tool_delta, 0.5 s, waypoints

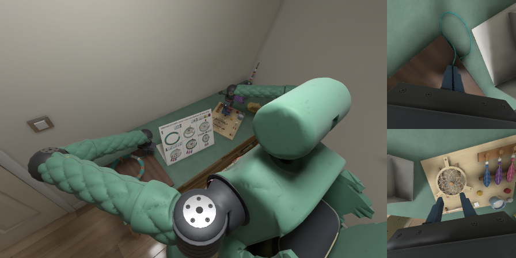R 412 959 1027, 0 100 0, 48 0 88, 40. L -146 1085 650, 2 100 6, 98 -1 -18, 2. Base. Camera 1130, 12 76 64, 99 -16 0

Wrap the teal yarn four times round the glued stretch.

R500500500500500500500 L551491505497515531501 B500500500
